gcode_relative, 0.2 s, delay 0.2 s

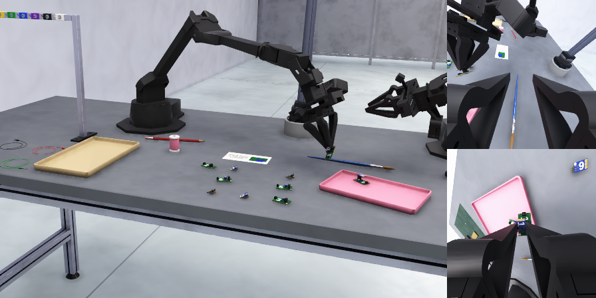R 379 92 89, 25 42 -87, -58 -66 -48, 11. L 279 186 158, -28 -86 -42, -96 22 20, 31. Camera 1492 97 413, -93 -21 -30, -23 97 2

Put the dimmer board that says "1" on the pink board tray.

T1 G91 G1 X12.3 Y12.7 Z-12.6 A-10.2 B-12.6 C17.2 S0.6
T2 G91 G1 X0.0 Y-0.1 Z0.0
